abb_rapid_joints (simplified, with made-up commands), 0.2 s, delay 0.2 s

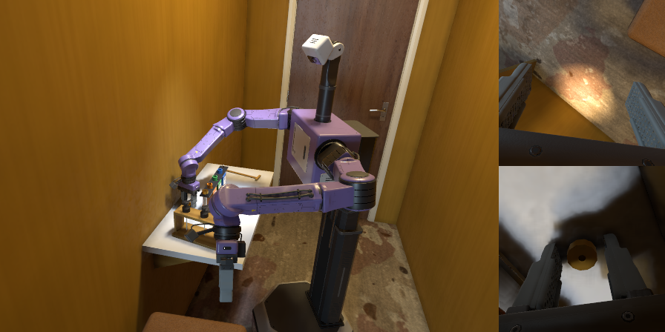R joints 86 28 64 70 76 73 -28, 581 -180 15, 1 0 -100, 76 -65 0, 44. L joints 137 74 39 86 42 103 -29, 501 610 256, 6 46 -89, -7 -88 -46, 94. Torso joints 811. Base. Camera 581 1222 879, -18 -89 -43, -98 17 5
T_ROB_R: MoveAbsJ [86.2,27.7,63.7,70.3,76.1,73.2,-27.8], v10, fine, tool0;
T_ROB_R: g_MoveTo 43.6;
T_ROB_L: MoveAbsJ [136.9,74.2,38.7,86.0,42.0,102.9,-28.9], v10, fine, tool0;
T_ROB_L: g_MoveTo 94.0;
Set_torso [810.8];
Set_base [0.0,0.0,0.0];

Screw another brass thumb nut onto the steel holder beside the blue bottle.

T_ROB_R: MoveAbsJ [86.2,27.7,63.7,70.2,76.1,73.1,-27.7], v10, fine, tool0;
T_ROB_R: g_MoveTo 3.6;
Set_base [-0.1,0.0,0.0];
